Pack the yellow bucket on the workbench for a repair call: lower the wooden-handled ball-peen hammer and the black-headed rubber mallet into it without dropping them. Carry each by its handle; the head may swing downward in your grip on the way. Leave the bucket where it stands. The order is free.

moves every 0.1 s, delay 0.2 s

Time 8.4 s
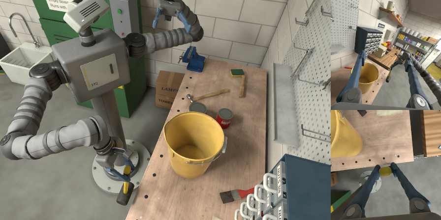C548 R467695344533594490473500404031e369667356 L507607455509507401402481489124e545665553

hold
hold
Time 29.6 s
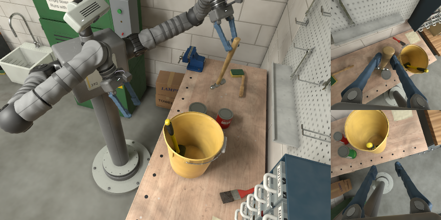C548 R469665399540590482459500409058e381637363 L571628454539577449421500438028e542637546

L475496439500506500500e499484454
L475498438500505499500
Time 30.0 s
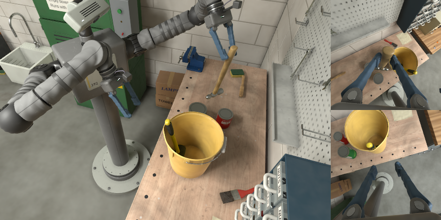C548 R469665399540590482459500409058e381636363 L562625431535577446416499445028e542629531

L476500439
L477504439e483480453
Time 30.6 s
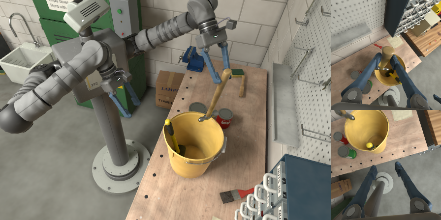C548 R469665399540590482459500409058e381636363 L550627397533576444414499449028e537620505

L489552470e499508484
L493560480e503510493
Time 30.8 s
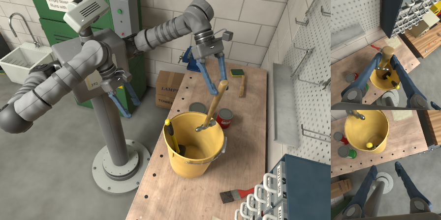C548 R469665399540590482459500409058e381636363 L547631387533576444414499448028e535619498

L497565490e508514500
L499566497e509513504
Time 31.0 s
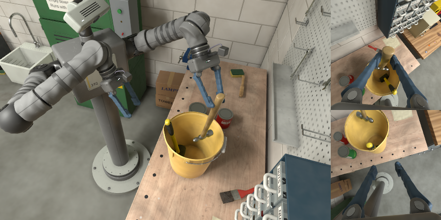C548 R469665399540590482459500409058e381637363 L545640380533576444414499448028e535621494

L501566501e507510505
L501564502e506509504
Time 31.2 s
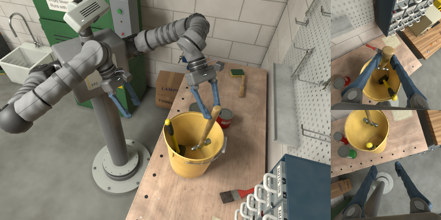C548 R469665399540590482459500409058e381637363 L544651377533576444414499448028e536623494

L501559502e506513500
L500554502e505511498
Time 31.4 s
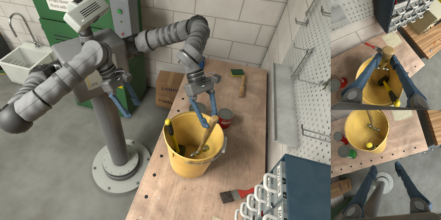C548 R469665399540590482459500409058e381637363 L544663377534575444414499448028e538626495

L500546501e502507496
L499540501
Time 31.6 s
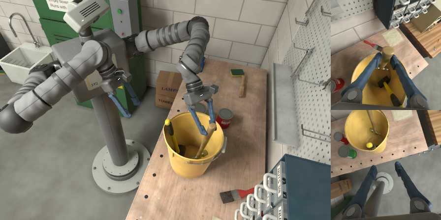C548 R469665399540590482459500409058e381637363 L544675377534575444414499448028e539628496

L500531501
L500522501
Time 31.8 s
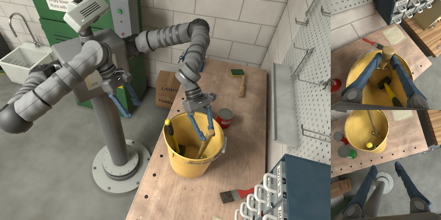C548 R469665399540590482459500409058e381637363 L544684377533576444414499448028e540630496

L499511501
hold
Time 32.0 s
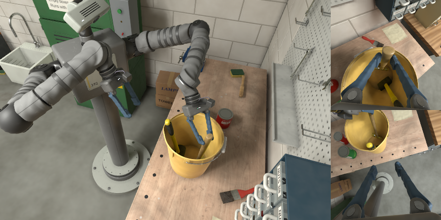C548 R469665399540590482459500409058e381637363 L544690377533576444414500448028e541631495

hold
hold
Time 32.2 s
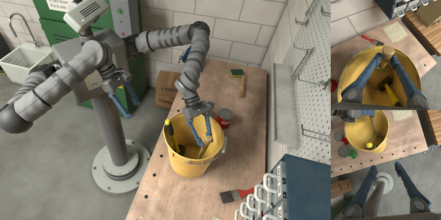C548 R469665399540590482459500409058e381637363 L544693378533576444414500448028e541632495

L500499500
L500501500
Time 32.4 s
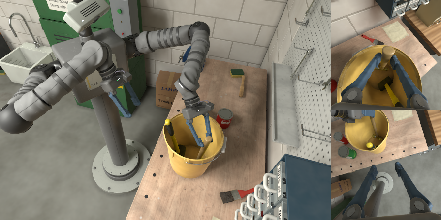C548 R469665399540590482459500409058e381637363 L544693378533576445414500448028e541632494

L500504500
L500506501
L500506501
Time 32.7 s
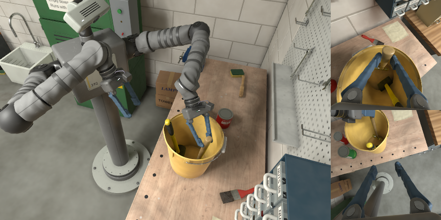C548 R469665399540590482459500409058e381637363 L544694377533576445414500448028e541632494

L499506501e498496499
L499506500e497494498
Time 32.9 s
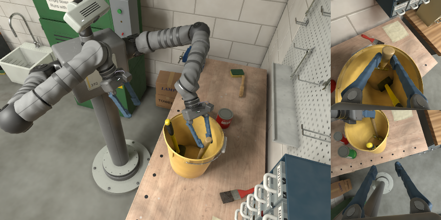C548 R469665399540590482459500409058e381637363 L544695378533576444414500448028e541633494

L499505500e497495498
L500506500e499499498
